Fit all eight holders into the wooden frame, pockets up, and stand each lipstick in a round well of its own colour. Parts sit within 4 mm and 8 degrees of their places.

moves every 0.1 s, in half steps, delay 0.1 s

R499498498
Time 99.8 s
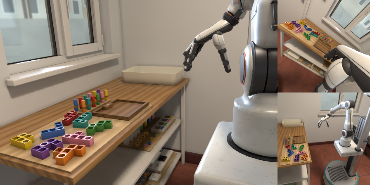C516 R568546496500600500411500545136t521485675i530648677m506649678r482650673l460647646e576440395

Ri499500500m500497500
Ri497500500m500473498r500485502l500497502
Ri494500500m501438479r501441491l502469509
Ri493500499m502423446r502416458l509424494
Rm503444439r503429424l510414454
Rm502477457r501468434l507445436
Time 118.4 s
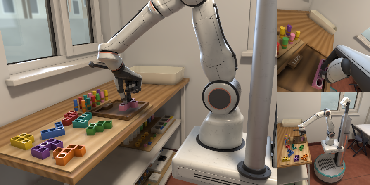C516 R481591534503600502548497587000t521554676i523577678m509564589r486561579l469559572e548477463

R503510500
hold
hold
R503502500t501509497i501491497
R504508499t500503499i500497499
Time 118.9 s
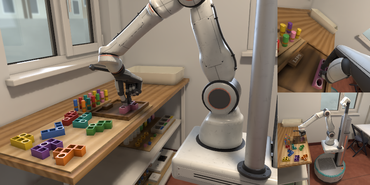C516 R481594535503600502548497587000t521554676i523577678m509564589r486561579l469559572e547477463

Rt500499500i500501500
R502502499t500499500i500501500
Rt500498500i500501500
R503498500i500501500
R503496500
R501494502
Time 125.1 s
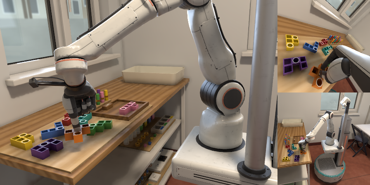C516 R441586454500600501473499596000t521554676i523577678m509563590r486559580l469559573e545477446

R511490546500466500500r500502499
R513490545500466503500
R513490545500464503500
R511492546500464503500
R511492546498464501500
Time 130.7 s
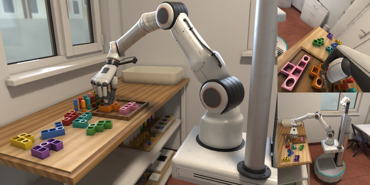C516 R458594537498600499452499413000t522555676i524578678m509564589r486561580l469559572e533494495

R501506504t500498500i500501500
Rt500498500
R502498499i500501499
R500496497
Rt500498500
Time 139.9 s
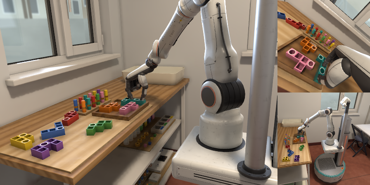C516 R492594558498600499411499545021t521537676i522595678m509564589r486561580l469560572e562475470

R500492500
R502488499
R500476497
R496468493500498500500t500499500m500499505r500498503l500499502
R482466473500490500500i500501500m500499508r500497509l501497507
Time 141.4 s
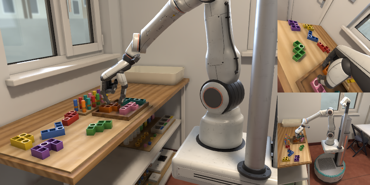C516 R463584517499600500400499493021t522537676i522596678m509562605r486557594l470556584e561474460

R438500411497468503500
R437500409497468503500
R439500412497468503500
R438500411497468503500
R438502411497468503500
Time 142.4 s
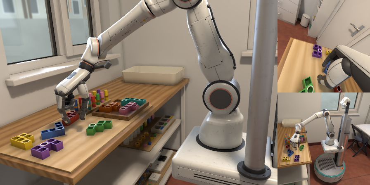C516 R429586469500600500423500437021t522537676i522596678m509562605r486557594l470556584e538480463

R441506414497468503500
R442510418497470503500
R450512427497474503500
R461518444497480503500
R474522464498488504500
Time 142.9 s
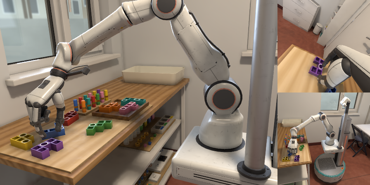C516 R413588447500600499443499418021t522537676i522596678m509562605r486557594l470556584e522488460

R488514484497494503500
hold
R501498502
hold
hold
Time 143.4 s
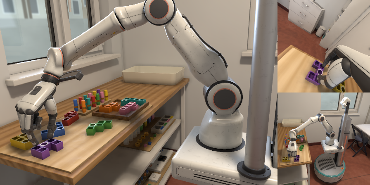C516 R411591444499600498447498415021t522537676i522596678m509562605r486557594l470556584e519489460

hold
R503498503
hold
R504496502
hold
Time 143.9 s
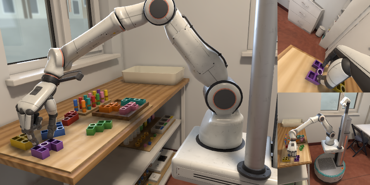C516 R411591444499600498446498416021t522537676i522596678m509562605r486557594l470556584e519489460

hold
R501498502
R501506502
R501518502
R503524500
R503520500501500502500
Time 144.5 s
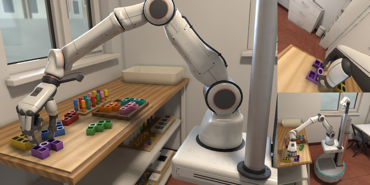C516 R411594444499600498446498416021t522537676i522596678m509562605r486557594l470556584e518490461

R501514502
hold
Ri499501500
Rt499498500i499499500
Rt500501500i500499500
Rt500505499i501494499m500500497r500500498l501500498
Rt500510498i501490498m500499495r500500496l501501496
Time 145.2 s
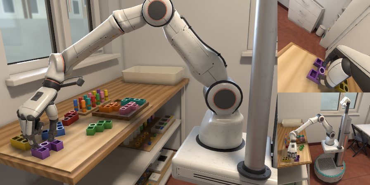C516 R411596444499600499446498416018t522538676i522594678m509562605r486557593l470556584e518490461

R504498502t500511498i501489497r500500496
R509486508500502500500t501511498m500500495r500500496l501501496
R516474518500506500500m500500495r500500496l501501497
R527466537499514498500t501511498r500500496l500501497
R540468555499522498500i501490498m500500496r500501496l500500497
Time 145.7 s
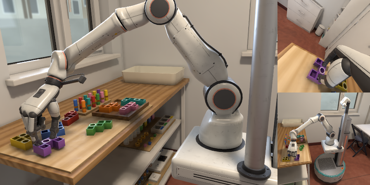C516 R414592448499600498442498419016t522540676i522593677m509561597r486557587l470557578e522487461

R552472572499528498500m500500496r500501496l500501497
R561476582500532497500
R564480588502534496500m500501496r499501496l500501497
R564484588502534496500
R564486588502534496500
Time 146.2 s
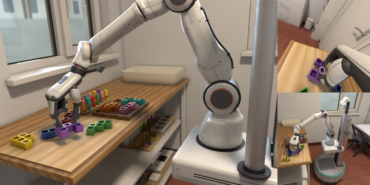C516 R430587470500600498420498440017t522540676i521593678m509562591r486558581l469559573e540479463

R566486588502534496500m500502498r500502499l500501499
R565488587502534496500
R565488589502536496500
R565490589503534495500r499502499
R565490589503534495500
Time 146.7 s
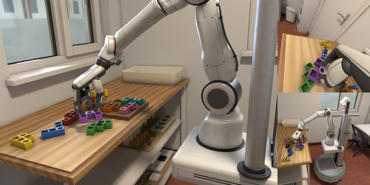C516 R447584494501600497405500470018t522540676i521593678m509564589r486560580l469560573e555475461

R564490588503534495500
R564492588503534495500
R565492589503534495500
R564492588503534495500
R563492591503536495500
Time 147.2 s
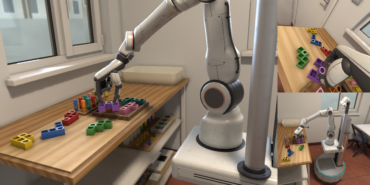C516 R465582518503600497400503502018t522540676i521593678m509564589r485561580l469560572e562474459

R563494591503534495500
R565496589503534495500
R564498588503534495500
R561500585503534495500
R554504577505530496500
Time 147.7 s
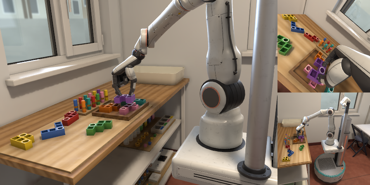C516 R482582542504600495406506535018t522540676i521593678m509564589r485561580l469560572e564474460

R539512556505522496500
R526516539505514496500
R513512521
R505504506503502497500
R500498500
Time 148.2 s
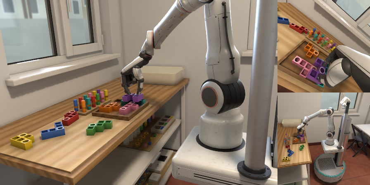C516 R489585551506600497411507546018t522540676i521593678m509564589r485561580l469560572e563474463

hold
hold
R500500500496496498500
R498502501493494495500
R500506503495496497500
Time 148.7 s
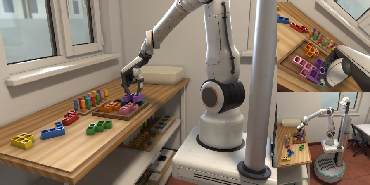C516 R489585551508600495411509544018t522540676i521593678m509564589r485561580l469560572e562474464

R500508500
R500506503
R498502504500502500500
R498502504
R501502502
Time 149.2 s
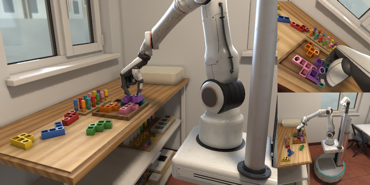C516 R488587552508599494411510544018t522540676i521593678m509564589r485561580l469560572e561475466

R504502499
R505502496501498502500
R503504497
R502508499500498503500
R503508497504500510500
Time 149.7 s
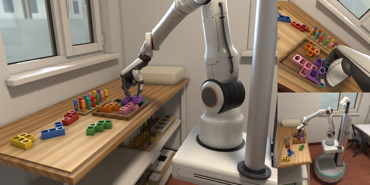C516 R489588552507600494410509543018t522540676i521593678m509564589r485561580l469560572e561475467

R506508495509502519500
R506506495508502515500
R504510499
R500514500
R500516500
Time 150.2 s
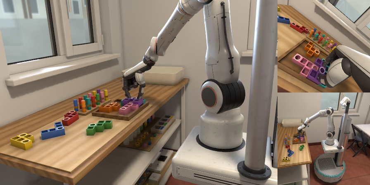C516 R489591552498600498410499544018t522540676i521593678m509564589r485561580l469560572e563474465

R502510499
hold
hold
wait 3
R499498498
R497498497t500510497
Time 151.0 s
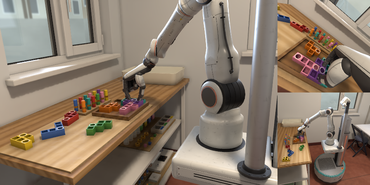C516 R489593552498600498410499544018t522540676i521593678m509564589r485561580l469560572e563475466

hold
hold
hold
R503504500500500503500t500508498i501492498
R504510499501500504500t500503500i500497500
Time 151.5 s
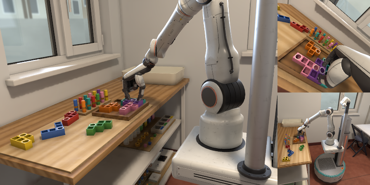C516 R489593552498600498410499544018t521540676i521593678m509564589r485561580l469560572e563475466

R503508500t500499500i500501500
R502504499t500499500i500501500
Rt500498500i500502500
R500498500
R500496500t500498500i500501500
R500494500t500498500
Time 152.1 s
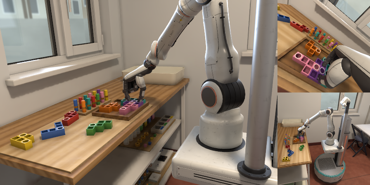C516 R489594552497600499410498544021t521538676i521596678m509564589r485561580l469560572e562475466

R502492499
R502488499
R499478498i500501500m500499503r501499502l500499502
R495468494t500501501i500497500m499498517r501496514l501496512
R477466477500492500500t501507501i501491500
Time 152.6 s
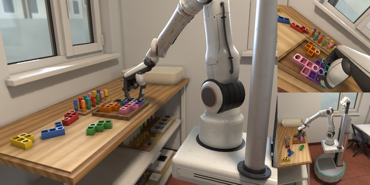C516 R488589551496600499410497544022t521536676i521596678m509562594r486559584l469558576e564474463

R456474459500482500500t500511500i501488500
R437480443500474500500t500513500i501488500
R428488433500470500500t500502499i500497499
R424494428498468501500t501506498i501494498m500500497r499500498l501500498
R421496425500466503500t500502500i500498500m500499500r499500500l501500500
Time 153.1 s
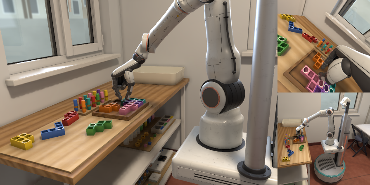C516 R472585536498600499402498521004t521548676i523583677m509563605r486557593l470556584e562474462

R420496427500468503500t500502501m500499500r500500501
R421496428500468503500t500501501
R423498427497468503500i500498500
R423498427497468503500t500507498i501493498m500500497r500500497l500500498
R423500427500468503500t500501500i500501500m500501500r499500500l500500501
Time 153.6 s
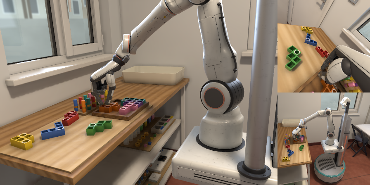C516 R450584516498600499400498490000t522552676i523579678m509562605r486557593l470556584e554476465

R423500427500468503500i500502500m500500501r500500501l500500501
R420500427497468503500i499504501m500500502
R421500428497470503500
R424500428498470504500
R423500427498468504500
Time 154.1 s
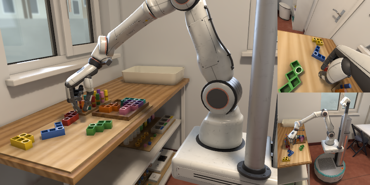C516 R428585496499600499408498461000t522552677i523581678m509562606r486557594l470556585e540480469

R423502430498468504500
R423504430498468504500
R424502428497468503500
R423502427497468503500
R421506428498470504500
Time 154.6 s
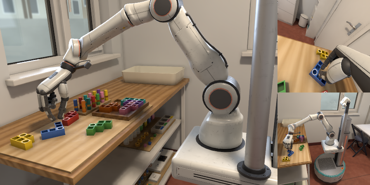C516 R407585476499600498424498435000t522552677i523581678m509562606r486557594l470556585e521490470

R424508431500470503500
R429510434500470503500
R436512442497474503500
R451518456497482503500
R469520471498488504500
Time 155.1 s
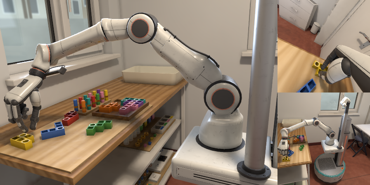C516 R388589460499600498443498418000t522552677i523581678m509562606r486557594l470556585e502507468

R487512488
hold
hold
hold
R501498502500500500500
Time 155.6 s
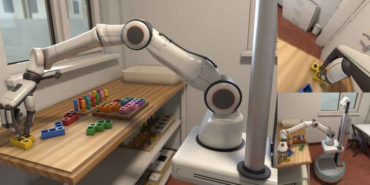C516 R386591458498600497445496417000t522552677i523581678m509562606r486557594l470556585e500509468

hold
R503506500
R504518502
R503524503
R501522502
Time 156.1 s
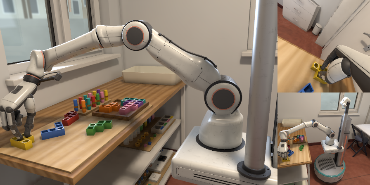C516 R386594458498600497445497416000t522552677i523581678m509562606r486557594l470556585e500510468

R503514500
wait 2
Ri500502501
Ri500497500
hold
Ri501495500
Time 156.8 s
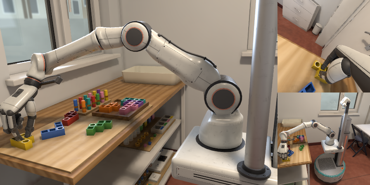C516 R386596458498600497445496417000t521553676i523579678m509562606r486557594l470556585e499510468

Ri500499500
Rt501504499i501496499m500500499r500500499l500500499
Rt501509498i501492497m500500495r500500496l501500496
Rt501513496i502489495
Ri502489496m500500495r500500496l501501496
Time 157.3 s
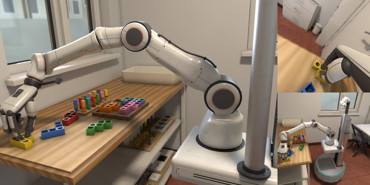C516 R386596458498600497445497417000t521554676i523577678m509562602r486557591l470556582e499510468

R503490500i502488496m500500496r500500496l501501496
R504474502500502500500m500500496r500500496
R511458512500506500500m500500496r500501496l500501497
R522446528500510500500m500500496r499501496l500501497
R536444548498518501500m500500496r499501496l500501497
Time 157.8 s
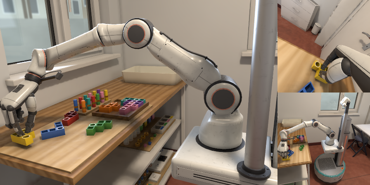C516 R388589461498600497442497419000t521554676i523577678m509562596r486558585l470558577e503505468

R549448566500526500500m500500496r499501496l500501497
R560458578500532500500m500500496r500501497l500501497
R563468581502534499500
R565476584502534499500m500501497r500502498
R564480585502534499500
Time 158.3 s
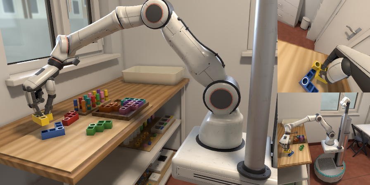C516 R404579481496600498420496440000t521554676i523577678m509563590r486559581l469559573e522490471

R564484585502534499500
R564486582502534499500t502511497m500501499r499502499
R567488585502534499500
R567488585502534499500
R564490585502534499500
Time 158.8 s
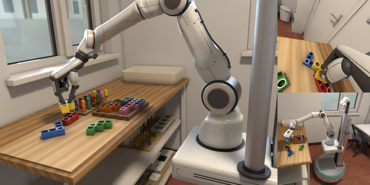C516 R421576504496600498405495469000t521554676i523577678m509564589r485561579l469559572e538481471

R564492585503534497500
R564494585503534497500
R565494587503534500500
R564494582503534500500
R565496584502534499500
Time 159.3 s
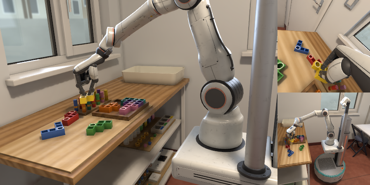C516 R438575528495600500400495502000t521554676i523577678m509564589r485561579l469559572e549478470

R565498584502534499500
R564502585502534499500
R564504585502536499500
R564510585503536497500
R560518578504532499500
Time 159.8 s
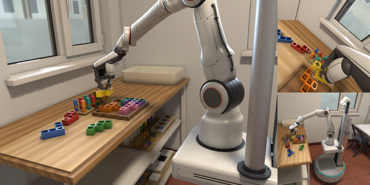C516 R456576551495600501406495534000t521554676i523577678m509564589r485561579l469559572e554477470

R555528572503528500500
R540536552502522499500
R523542530502512499500
R509534513503506500500
R503516503
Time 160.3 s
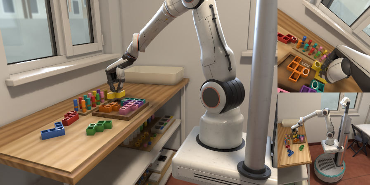C516 R465586563494600502414494550000t521554676i523577678m509564589r485561579l469559572e554478475

hold
R502498499502500499500
R500498500
hold
hold
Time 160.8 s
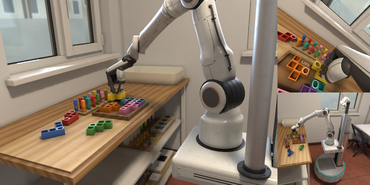C516 R465586563495600503414494550000t521554676i523577678m509564589r485561579l469559572e553478475

R500500500502498499500
R498504501
R498514501502498499500
R502522499
R503518495
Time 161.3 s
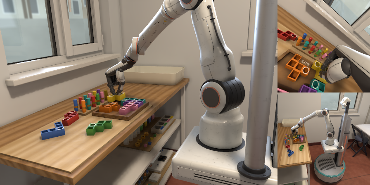C516 R465589564496600503413495549000t521554676i523577678m509564589r485561579l469559572e552478476

R503510492501500502500
R502508493
R502514496
R503512497
hold
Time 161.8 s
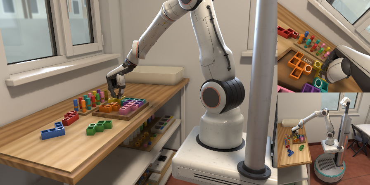C516 R465593563496600504413494549000t521553676i523576678m509564589r485561579l469559572e552479476

hold
hold
R500484500
R500468500
R502458499
R502460499
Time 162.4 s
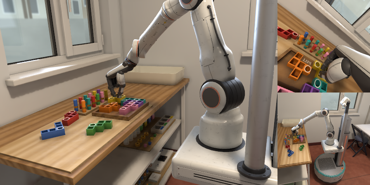C516 R465589563495600504413494549000t521553676i523577678m509564589r485561579l469559572e553478474

R500474500
hold
R502498499
hold
Rt503513496i502489496
hold
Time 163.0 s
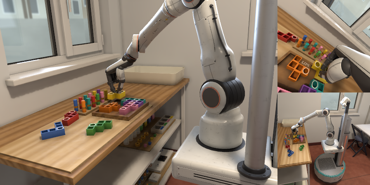C516 R465585563496600504413494549000t521553676i523577678m509564589r485561579l469559572e554477473

R498502501497500497500
R497510505495500491500
R498520507496500490500
R498526504
R502522499
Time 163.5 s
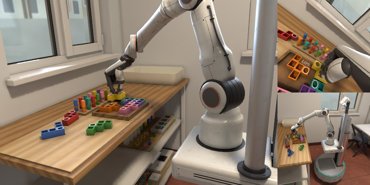C516 R465588564501600501413500549000t522554676i524577678m509564589r485561579l469559572e551479477

R505510493
R505506493
R503512495
R502514499
hold
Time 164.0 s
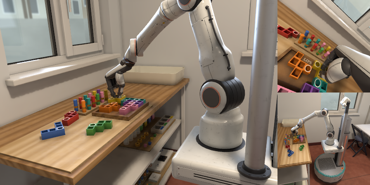C516 R465592563501600502413500549000t522554676i524577678m509564589r485561579l469559572e550479478

hold
hold
R500502500t501506498i501495498
R501506502501498502500t499500500i500499500
R501506502t500499500i500501500
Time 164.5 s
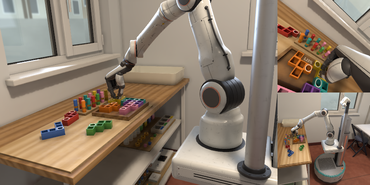C516 R465593563501600502413500549000t522554676i524577678m509564589r485561579l469559572e550479478

Rt500498500i500501500
Ri500501500
R500496500i500501500
hold
R500494500
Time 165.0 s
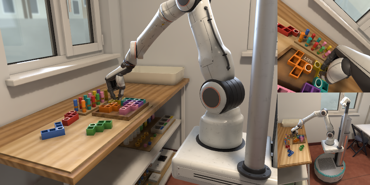C516 R465594563500600502412499548000t522551677i524579678m509564589r485561579l469559572e550480478

R500492500
R502488499
R502478499t501501500r501500500l499500500
R499466496i500501500m500500501r501500501l499500501
R483460483500498500500t500501500i499502500m500500503r501500504l500498505
